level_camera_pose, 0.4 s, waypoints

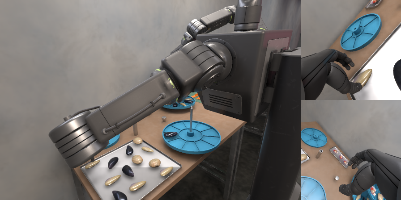R 128 153 875, 0 100 0, -78 0 62, 49, tips 13 9 104, 20 70 105, 5 70 105, -8 34 55, -18 33 50. L -300 507 633, 0 100 0, 51 0 -86, 41, tips 13 -13 105, 20 -66 105, 5 -66 105, -8 -34 55, -18 -33 50. Base. Camera 566, -2 35 94, 100 5 0
R532538469500600500422500562049t500500500i500500500m500500500r500500500l500500500 L425627408500600500551500414041t500500500i500500500m500500500r500500500l500500500 B500500500

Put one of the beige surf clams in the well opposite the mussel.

L424634407500600500550500414041t500501500l500500499
